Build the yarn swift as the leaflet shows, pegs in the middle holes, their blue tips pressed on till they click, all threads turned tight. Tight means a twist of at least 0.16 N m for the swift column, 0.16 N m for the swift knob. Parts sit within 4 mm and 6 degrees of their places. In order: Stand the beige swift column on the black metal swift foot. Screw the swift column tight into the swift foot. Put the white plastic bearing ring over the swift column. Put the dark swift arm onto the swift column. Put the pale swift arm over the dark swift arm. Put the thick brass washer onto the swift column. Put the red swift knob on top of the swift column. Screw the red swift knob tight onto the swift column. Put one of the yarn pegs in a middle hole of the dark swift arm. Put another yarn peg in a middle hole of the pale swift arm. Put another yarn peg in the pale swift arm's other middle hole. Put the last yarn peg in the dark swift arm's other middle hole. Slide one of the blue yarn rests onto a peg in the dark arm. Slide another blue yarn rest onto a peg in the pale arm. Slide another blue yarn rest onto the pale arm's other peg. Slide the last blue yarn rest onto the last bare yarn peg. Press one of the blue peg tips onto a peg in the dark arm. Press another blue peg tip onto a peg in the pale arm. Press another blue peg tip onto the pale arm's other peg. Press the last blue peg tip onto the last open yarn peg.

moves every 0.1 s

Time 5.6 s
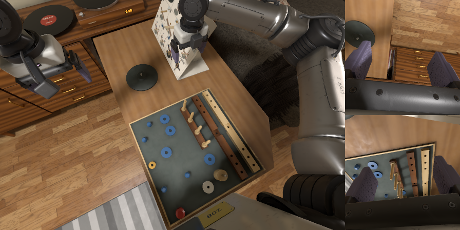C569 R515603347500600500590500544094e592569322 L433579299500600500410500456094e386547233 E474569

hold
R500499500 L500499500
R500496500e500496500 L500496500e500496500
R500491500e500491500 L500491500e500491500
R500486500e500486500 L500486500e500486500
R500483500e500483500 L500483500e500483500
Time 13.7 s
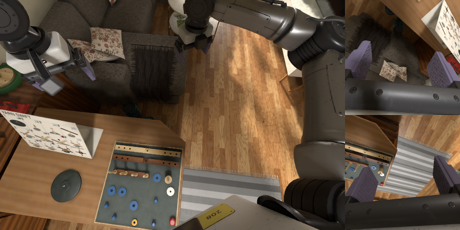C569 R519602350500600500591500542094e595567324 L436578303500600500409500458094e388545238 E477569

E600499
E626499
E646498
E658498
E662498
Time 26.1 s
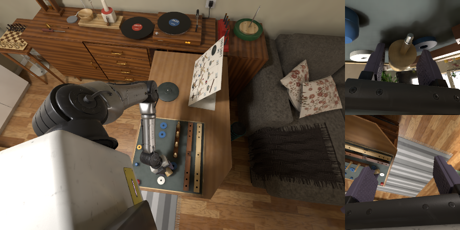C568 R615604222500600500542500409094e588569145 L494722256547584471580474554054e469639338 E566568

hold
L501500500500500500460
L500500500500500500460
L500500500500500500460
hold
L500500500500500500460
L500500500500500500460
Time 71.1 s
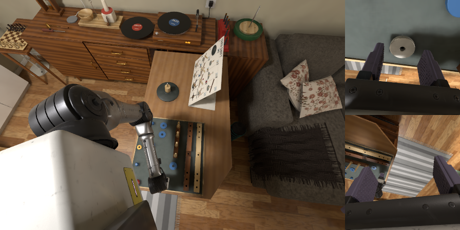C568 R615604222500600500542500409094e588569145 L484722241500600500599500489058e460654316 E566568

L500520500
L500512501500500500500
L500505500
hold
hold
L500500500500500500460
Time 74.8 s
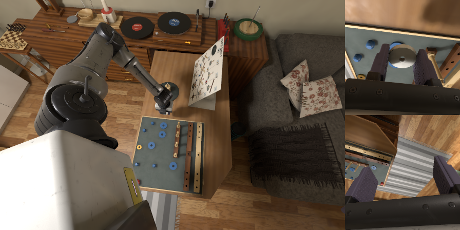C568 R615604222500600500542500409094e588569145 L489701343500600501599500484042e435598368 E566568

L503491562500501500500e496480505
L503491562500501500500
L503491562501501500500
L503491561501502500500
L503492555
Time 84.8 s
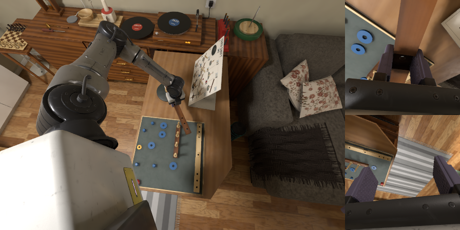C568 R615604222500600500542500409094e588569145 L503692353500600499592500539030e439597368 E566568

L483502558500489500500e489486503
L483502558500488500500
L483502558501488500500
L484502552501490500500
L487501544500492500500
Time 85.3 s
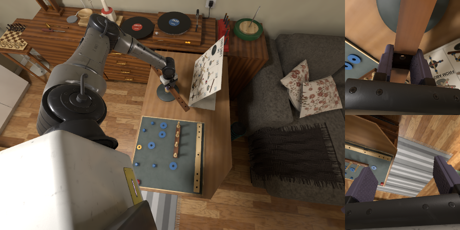C568 R615603222500600500542500409094e588569145 L494694384500600500582500557030e435592369 E566568

L491501531500494500500
L495501520501496500500
L498501509
hold
L500499500
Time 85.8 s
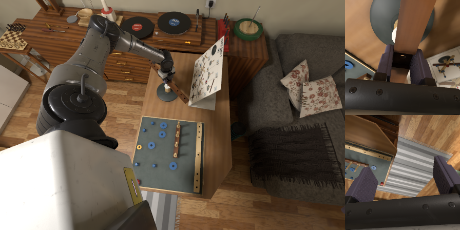C568 R615603222500600500542500409094e588569145 L491694393501600500578499562030e435593369 E566568

hold
hold
hold
L500504499498500499500
L501509499
L501513500
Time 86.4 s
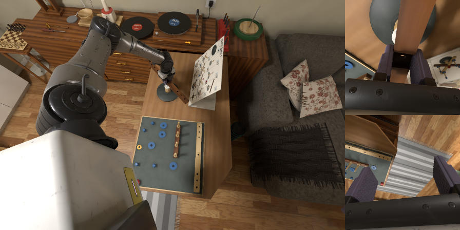C568 R615603222500600500542500409094e588569145 L491697393501600498578500562030e436594369 E566568

L501515500
L500519500
L499522500
L500520499
L501512499
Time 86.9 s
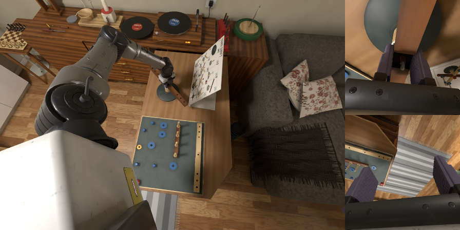C568 R615603222500600500542500409094e588569145 L491707393501600498578500562030e440601367 E566568

L501504500
hold
hold
L500501500499501500512
hold
hold
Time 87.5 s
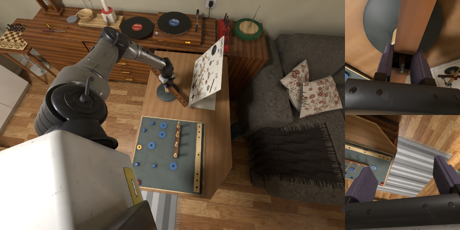C568 R615603222500600500542500409094e588569145 L491707393501600498579500562031e441602367 E566568

hold
hold
hold
hold
hold
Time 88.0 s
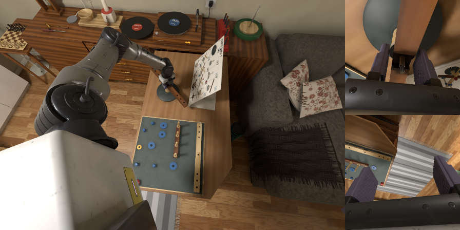C568 R615603222500600500542500409094e588569145 L491708393501600498579500562042e441602367 E566568

L500493499
L501485497
L504475493500501500500
L507470487500503500500e491477506
L512472475500506500500e493481505
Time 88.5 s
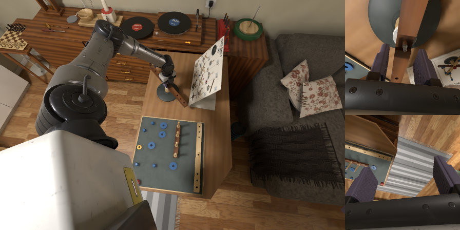C568 R615603222500600500542500409094e588569145 L493698390501600498580500560042e437595369 E566568

L517479463500508500497
L522490452500510500500
L525497446500511500500
L527500443500511500500
L527500443500512500500
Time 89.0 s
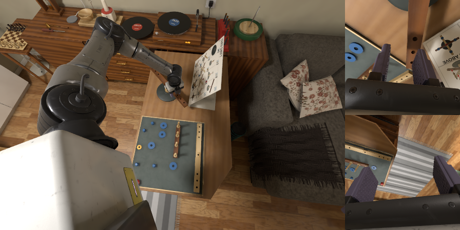C568 R615603222500600500542500409094e588569145 L505692364501600499590500544039e440595369 E566568

L526500444500512501500
L526501444500512501500e529516495
L526501443500512500500e533517493
L527501443500512500500
L526504444500511500500
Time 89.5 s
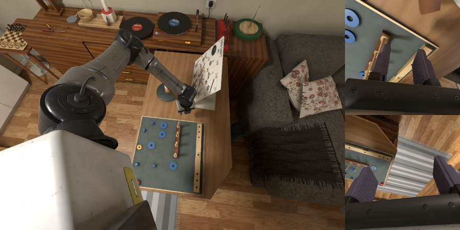C568 R615604222500600500542500409094e588569145 L519693334500600499597500523039e456605366 E566568

L525509445500511500500
L524516447500511500500
L524522449500511500500
L523527451500511500500
L522530452500510500500
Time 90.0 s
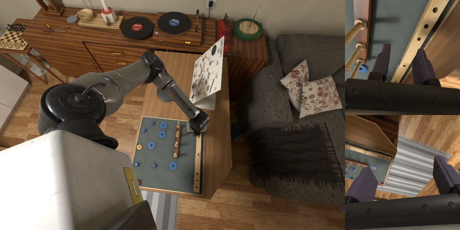C568 R615604222500600500542500409094e588569145 L533702305500600499600500502039e476620353 E566568

L520528456500509500500e534522467
L517524463500508500500
L513516475500506499500
L507510484500503499500
L503505493
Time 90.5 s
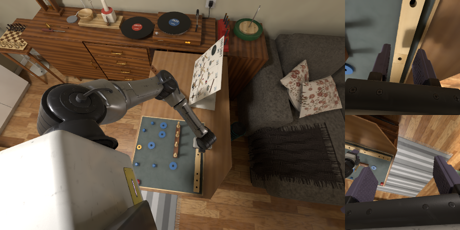C568 R615604222500600500542500409094e588569145 L541714288500600500599500489039e489629339 E566568

hold
hold
hold
L500508500
L500516500
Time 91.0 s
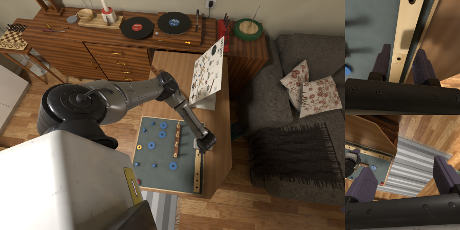C568 R615604222500600500542500409094e588569145 L542715288500600500599500489039e490630338 E566568

L499523500
L500525500
L500520500
L500512500
L500505501501501500500
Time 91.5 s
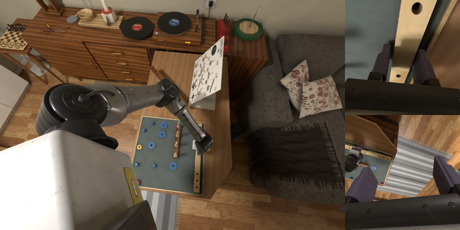C568 R615604222500600500542500409094e588569145 L541726288500600499599500489039e490635333 E566568

hold
L500500500500500500500
L500500500500500500461
L500500500
hold
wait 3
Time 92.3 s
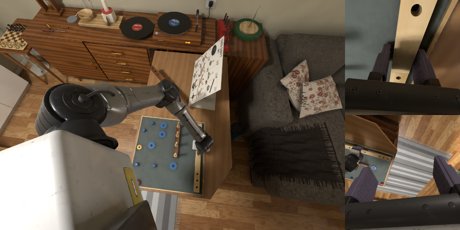C568 R615604222500600500542500409094e588569145 L541726288500600500599500489036e490635332 E566568

hold
hold
hold
hold
L500495500500499500500
L498488501
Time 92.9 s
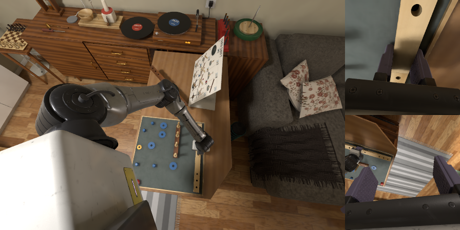C568 R615604222500600500542500409094e588569145 L541726288500600500599500489029e490634333 E566568

L495476504500497500500
L492465507499494500500
L487456510499491500500
L481451513500488500500
L475451517500484501500e476477532
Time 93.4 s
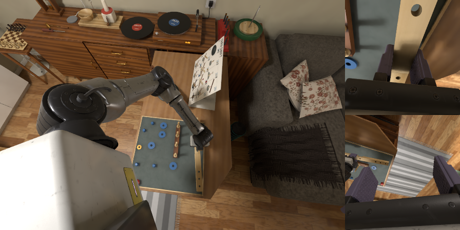C568 R615604222500600500542500409094e588569145 L535706292501600500600499503029e482627345 E566568

L470455521500481501500
L465463527500476500500
L460472531499473500500
L457477535499470501500
L458479538500468501500
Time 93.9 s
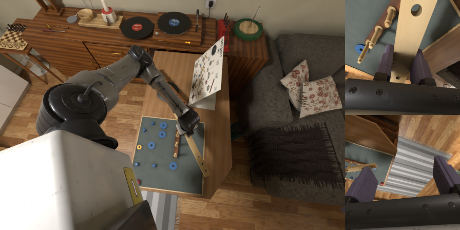C568 R615604222500600500542500409094e588569145 L516687307500600500588500547029e460615361 E566568

L460481541500468501500
L463481542500468500500
L467480544500468500500
L471481546500468500500
L475482549500468500500
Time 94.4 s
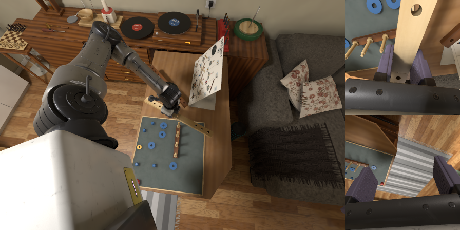C568 R615604222500600500542500409094e588569145 L496676330500600500544500590029e433595368 E566568

L478484551500468500500
L481490553500468500500
L484497554500469500500
L488508554500470500500
L491520552500472500500
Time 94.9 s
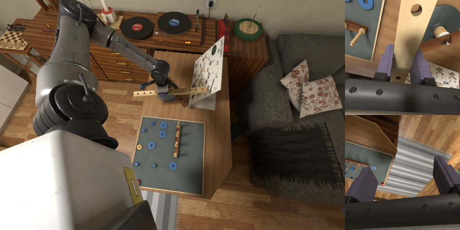C568 R615604222500600500542500409094e588569145 L486673359500600500486500599029e420580368 E566568

L494530549501473499500
L495536547501475499500
L496535542501478500500
L497530535500481500500e516518501
L498522525500487500500
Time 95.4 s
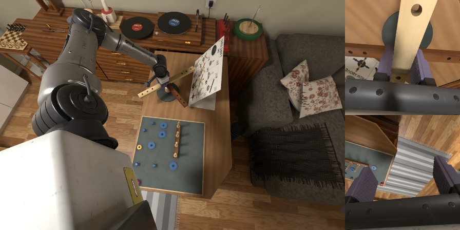C568 R615604222500600500542500409094e588569145 L483691382500600499443501582029e425588368 E566568

L499513516501492500500
L499506507
hold
L501500500
hold
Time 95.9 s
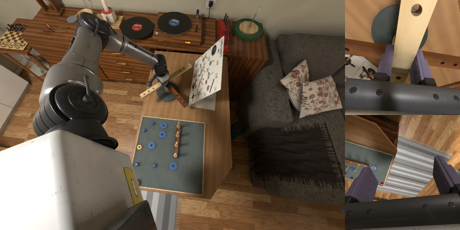C568 R615604222500600500542500409094e588569145 L483694387500600500438500578029e427591368 E566568

hold
hold
L500505500
L500512500
L499518500
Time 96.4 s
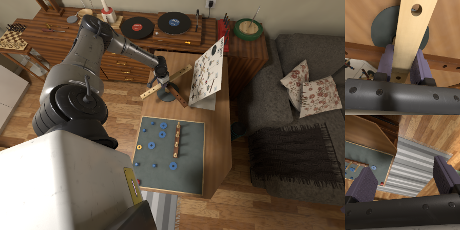C568 R615604222500600500542500409094e588569145 L483698387500600500438500578029e429592368 E566568

L499520500
L500520500
L501519500
L500515500
L500510499
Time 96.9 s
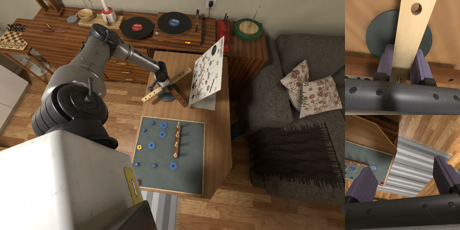C568 R615604222500600500542500409094e588569145 L483707387500600501438499578030e432599366 E566568

L500506499
hold
hold
hold
L500497499
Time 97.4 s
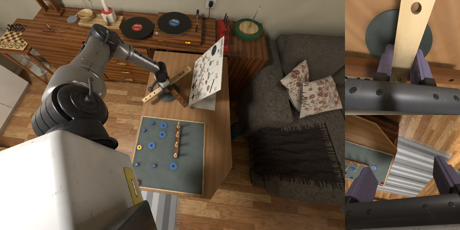C568 R615604222500600500542500409094e588569145 L483707387500600501438499578029e432599366 E566568

L500489499
L500479500
L499472501
L499474501
L500481500
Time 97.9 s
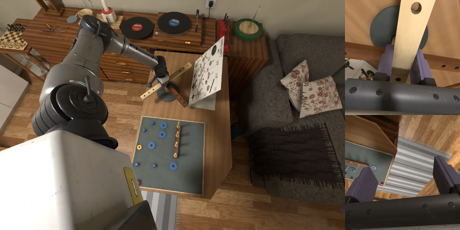C568 R615604222500600500542500409094e588569145 L482696387500600500438500578029e428592368 E566568

L501490499
hold
hold
hold
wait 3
L500506500498501503500
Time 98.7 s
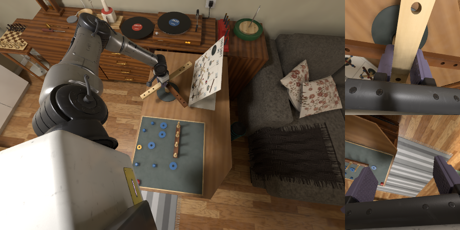C568 R615604222500600500542500409094e588569145 L482695387499600500438500578029e427591368 E566568

L500512501496501505500
L501517500497500504500
L501520500
L499521500
L499520501
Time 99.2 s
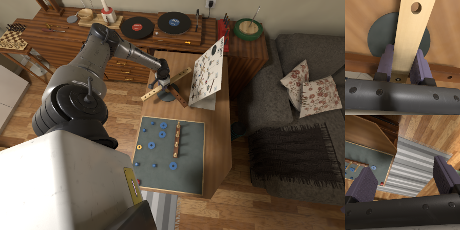C568 R615604222500600500542500409094e588569145 L483705387495600496438500579030e433599367 E566568

L500515500
L500511499
hold
L500500501
hold
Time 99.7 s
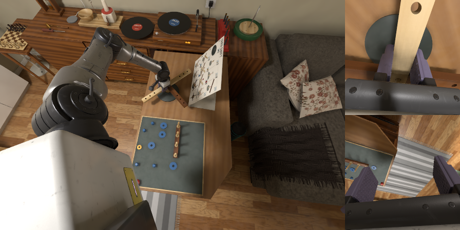C568 R615604222500600500542500409094e588569145 L483709387495600496438500579029e435602366 E566568

hold
L500500500500500500513
hold
hold
hold
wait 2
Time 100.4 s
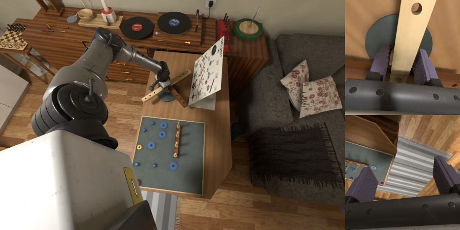C568 R615604222500600500542500409094e588569145 L483709387495600496438500579042e435602366 E566568

hold
hold
L500495501
L500490500
L499483495500501500500
L496480488500503500500
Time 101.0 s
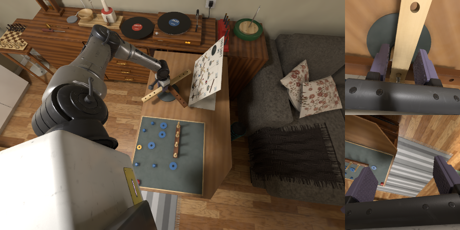C568 R615604222500600500542500409094e588569145 L482704386495600496439500579042e433599367 E566568

L491482477500506500500
L487487464500508499500
L484494452500510499500
L481500445500512499500
L480504442500513499500
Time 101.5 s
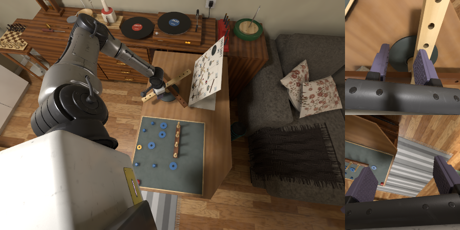C568 R615604222500600500542500409094e588569145 L476699365496600498453500588042e424591367 E566568

L480507443500513499500
L481510443500513499500
L481512443500513499500e501513497
L480513443500513499500
L481512444500513499500
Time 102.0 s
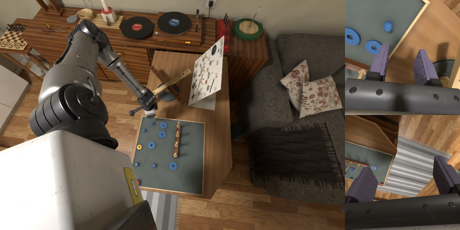C568 R615604222500600500542500409094e588569145 L465704334497600500476500597042e422596365 E566568

L480513443499513500500
L481514443500513499500
L481513443500513499500
L481513444500512499500
L483512450500511499500
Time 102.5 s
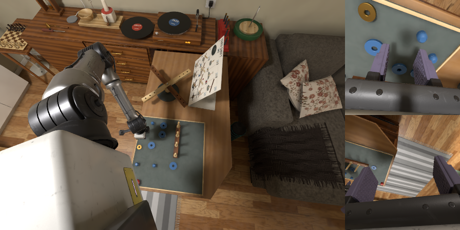C568 R615604222500600500542500409094e588569145 L455711303499600500499500600042e423613358 E566568

L485510457500510499500
L489507470500507500500e503520487
L493504482500504500500
L498502492500502500500
hold
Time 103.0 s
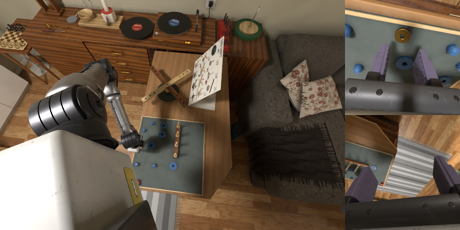C568 R615604222500600500542500409094e588569145 L450714288500600500511500599042e423623351 E566568

hold
hold
L500508501
L499517500
L499523499
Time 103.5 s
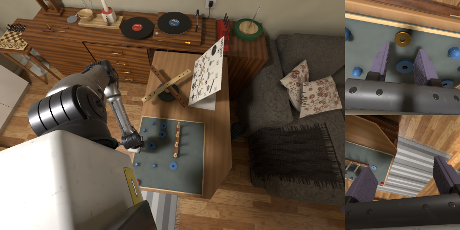C568 R615604222500600500542500409094e588569145 L450718288500600500511500599042e424625350 E566568

L500525499
L501520500
L500512500
L500505501
hold
